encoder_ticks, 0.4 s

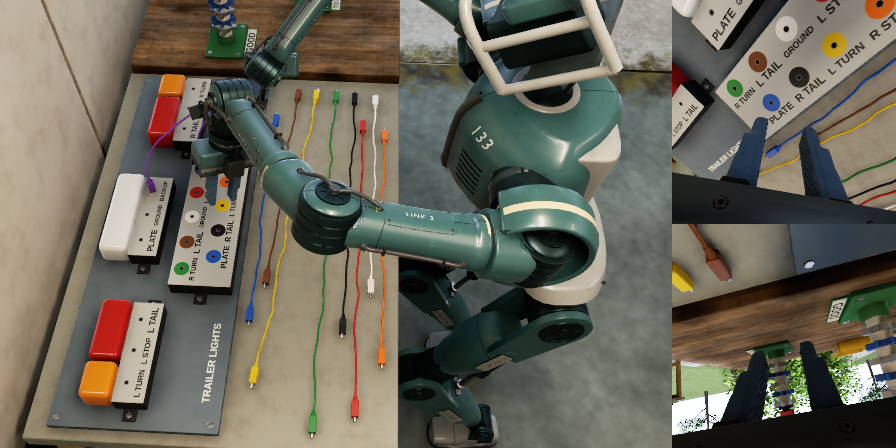R joints 107 35 -133 91 72 -98 -35, 498 -386 109, 0 -79 -61, 100 -1 1, 30. L joints 104 5 -106 68 94 -88 3, 554 35 171, 17 22 -96, -83 -50 -26, 30. Torso joints 358. Base. Camera 314 802 1214, 2 -56 -83, -100 -5 0
3260,2441,531,3079,2870,930,1647,30,3236,2107,840,2823,3120,1045,2079,30,358,0,0,2048

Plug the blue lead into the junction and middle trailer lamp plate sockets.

3261,2441,531,3079,2870,930,1647,30,3247,2135,774,2881,3110,947,1967,30,358,0,0,2048
